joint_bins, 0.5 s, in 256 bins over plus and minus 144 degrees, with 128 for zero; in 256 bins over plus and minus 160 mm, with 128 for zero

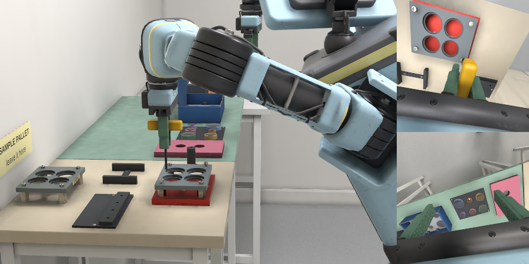R joints 25 120 28 110 126 -99 31, 375 -398 247, 0 0 -100, 0 100 0, 110. L joints 150 36 -108 103 115 -86 69, 486 163 140, 0 -1 -100, -12 99 -1, 15. Torso joints 385. Base. Camera 127 1398 511, 22 -94 -26, -98 -22 -2

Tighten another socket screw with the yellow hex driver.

128 128 128 128 128 128 128 255 132 126 121 127 131 133 175 1 128 128 128 128
